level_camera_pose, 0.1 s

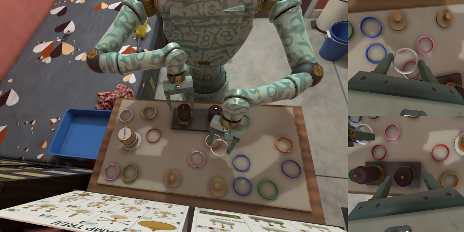R -51 656 392, 4 91 -42, -100 0 -10, 78. L 90 704 230, -21 90 -38, -88 0 47, 68. Base. Camera 785, -11 88 47, 99 12 0
R487664348504591458400500490078 L522676307479590462412500547068 B500500500

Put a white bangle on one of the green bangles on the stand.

R479656349504591458400500491078 L522668319481590461410500543063
